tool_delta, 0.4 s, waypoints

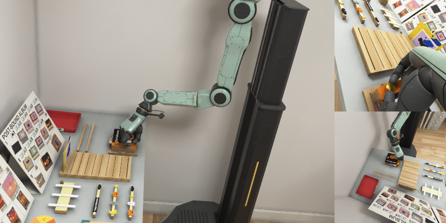R -58 1023 1581, -1 100 -3, -73 -2 -68, 7, tips 22 37 128, 24 72 131, 8 53 76, -13 51 67. Base. Camera 1071, 6 46 89, 99 -12 0

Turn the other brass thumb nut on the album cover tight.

R499497500499497548493t501505498i501493497m500500500r500500500 B500500500
